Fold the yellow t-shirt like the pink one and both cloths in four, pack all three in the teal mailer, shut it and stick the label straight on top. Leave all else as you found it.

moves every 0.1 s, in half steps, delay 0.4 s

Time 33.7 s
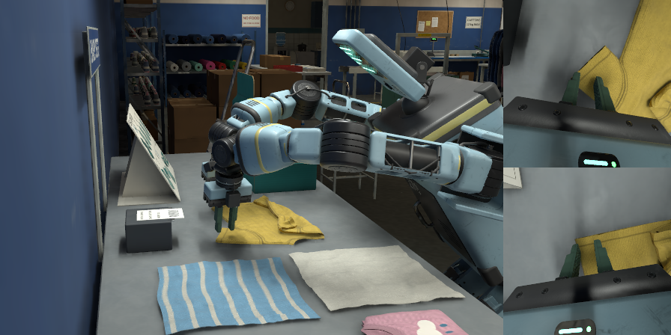C513 R475616635489596525591499542025e540544666 L484616575491598519591500542025e548550517

Re509476478
R500500500e508478476
R500502500e508482476
Re505488484
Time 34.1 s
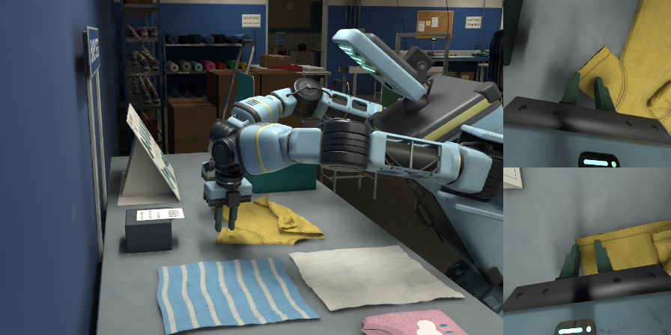C513 R475616635489596525591499542025e541542665 L484615575491598519591500542025e548550517

hold
hold
hold
R501506502 L500506500
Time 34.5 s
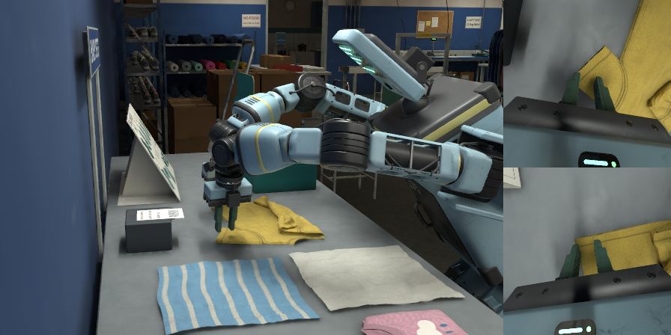C513 R475616635489596526591499542025e542538660 L484616575491598519591500542025e548550517

R500516504 L500516500
R497526508 L500526500
R497528508498500501500 L501530502
R499524507 L501526502
R500516504 L501516502
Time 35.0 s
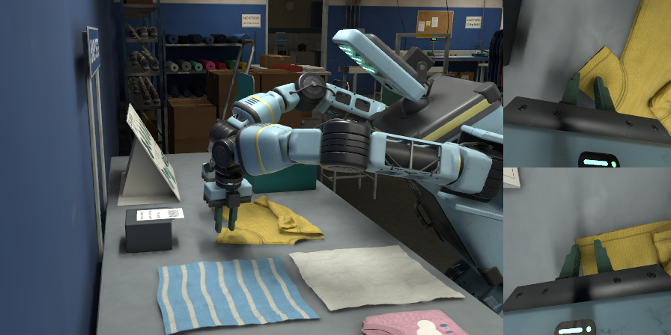C513 R475616635489596525591499542025e543537659 L484616575491598519591500542025e548550517

L498510501
R502512504
R501510502
L498508501
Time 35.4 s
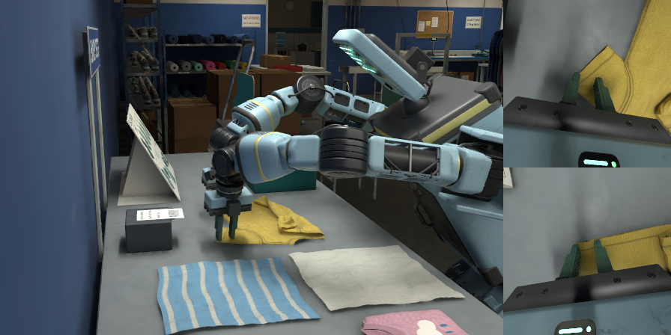C513 R475620636488596524591501542025e542540661 L484621575491598519591500542025e547553517

hold
R501508502 L498506501
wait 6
R501508502501500497493 L500508500502502499493
R504508503 L503508501
R504508503 L503508501500500500500
R504508503 L503508501
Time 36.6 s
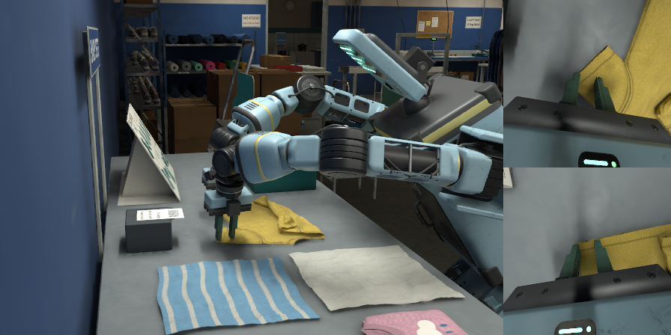C513 R475620636488596524591501542025e542540661 L484621575491598519591500542025e547553518

hold
hold
hold
hold
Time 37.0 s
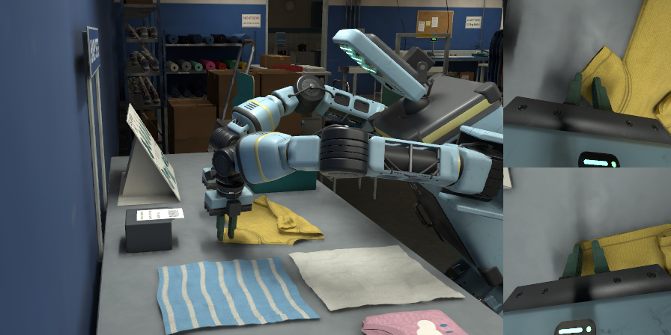C513 R475620637489596525591500542018e542540661 L484621575491598519591500542018e547553517

R504508503500500500494 L503508501499500498494
L504508503
R504508503 L505506502
R504508503
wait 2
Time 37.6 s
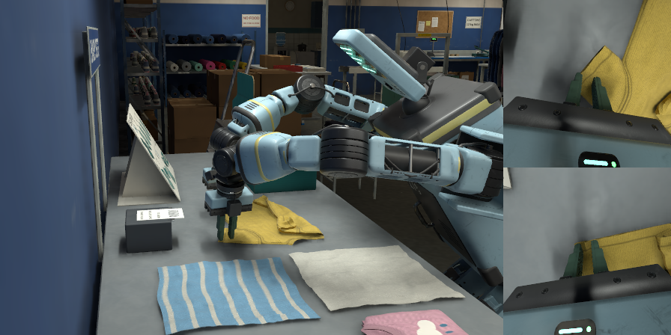C513 R476620637488596525591501542013e542539662 L484621575491598519591500542017e547553517

hold
hold
R503508501501500497494 L501508502500500500494
R506508504501500497494 L504508503500500500494
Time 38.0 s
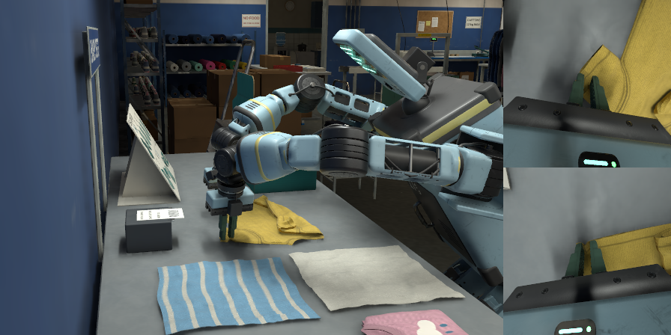C513 R476620637488596524591501542012e542538662 L485621575491598519591500542012e548553517

R506508504499500498494 L506508504
R504508503 L504508500499500498495
hold
R503508501502500499500
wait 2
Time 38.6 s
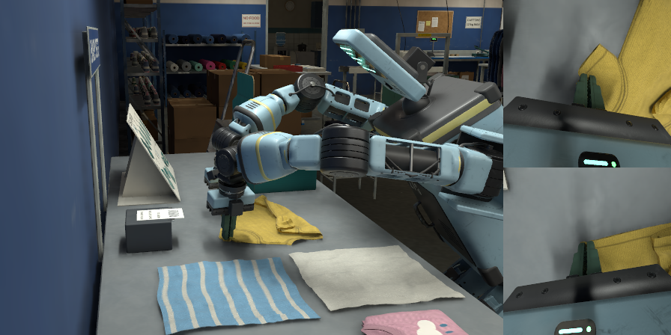C513 R477620637489596524591500542003e542538663 L485621576491598519591500542003e548552517

R500508500 L500496500
L500492500
L501486502
L501486502
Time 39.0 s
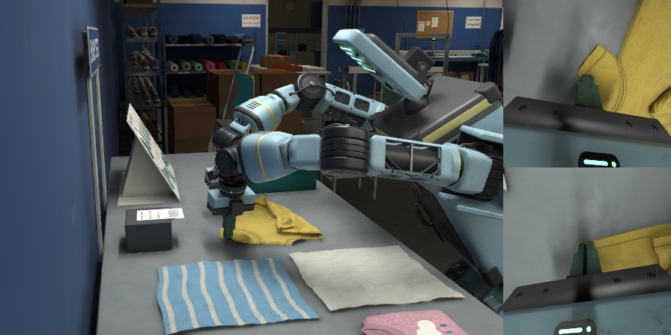C513 R477620637488596525591500541003e542538663 L486621576491598519591500542000e548552517

L498490501
hold
hold
L500500500
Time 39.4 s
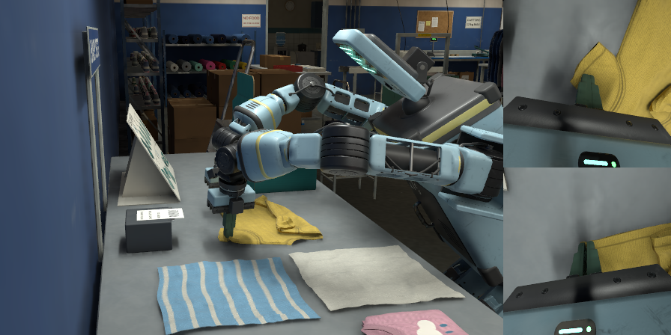C513 R477620637489596525591500541003e542538663 L486620576492598519591500542000e548552516

L500500500500500500540
L501498497494500496500
L503498496486500494500
L503496496480500492500
L503496496480500492500
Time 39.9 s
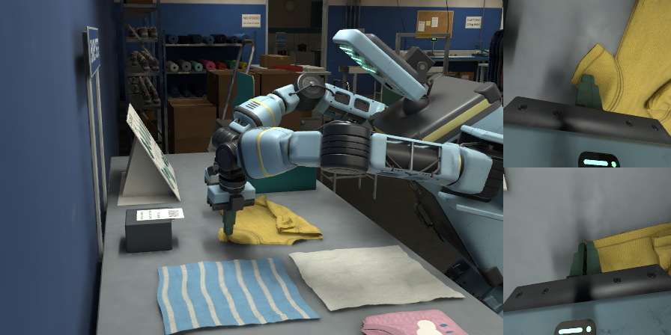C513 R477620637489596525591500541003e542538663 L486618576492598519591500542000e548551517

hold
hold
hold
hold
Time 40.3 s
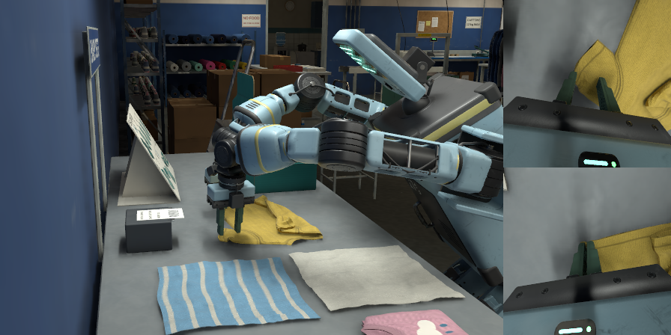C513 R477620637489596525591500541003e542538663 L487618575496599510591500542040e547550521

hold
L498502501
hold
L498502501
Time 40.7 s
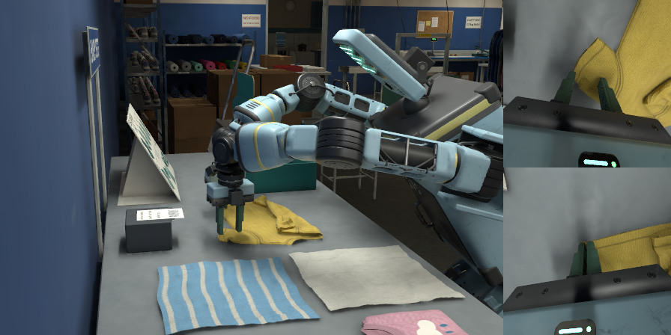C513 R477620637489596525591500541003e542538663 L487618575497600505591500542040e547550524

L498502501
hold
L500502500
L502510504497500499500
L505518506495500498500
L506520508494500496500
L505520506
L502516504497500499500
L501510502
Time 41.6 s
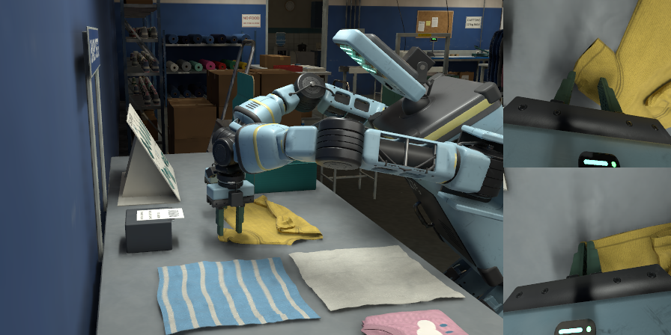C513 R477620637489596525591500541003e542538663 L487619576498600504591500541040e546550525

L501510502
hold
hold
L501508502
